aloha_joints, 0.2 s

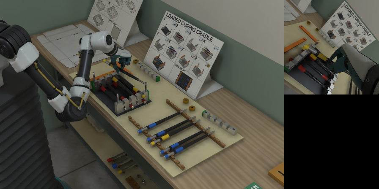R joints 8 31 125 19 -93 28, 447 -347 159, 2 0 -100, 97 -23 2, 3, tips 15 34 124, 16 58 125, 7 45 63, -10 43 56, -22 42 51. Torso joints 348. Base. Camera -828 -1203 1138, 70 41 -59, 50 -87 0
[0.141, 0.548, 2.190, 0.325, -1.617, 0.491, 0.03, 0.015, 0.034, 0.124, 0.016, 0.058, 0.125, 0.007, 0.045, 0.063, -0.010, 0.043, 0.056, -0.022, 0.042, 0.051, 0.348, 0.000, 0.000, 0.000]

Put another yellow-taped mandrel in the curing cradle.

[0.128, 0.325, 2.269, 0.062, -1.752, 0.461, 0.00, 0.017, 0.046, 0.120, 0.018, 0.046, 0.121, 0.007, 0.045, 0.063, -0.010, 0.042, 0.056, -0.022, 0.042, 0.051, 0.348, 0.000, 0.000, 0.000]
